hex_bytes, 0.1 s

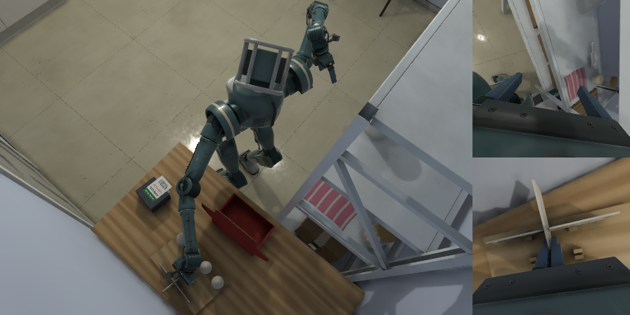R -133 1637 97, -30 92 -27, -65 2 76, 3. L 497 1268 942, 45 84 -30, 25 -44 -86, 110. Base. Camera 1671, 7 92 38, 100 -7 0

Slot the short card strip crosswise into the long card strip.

8078007EF800800800C89800800800800800800000800800800
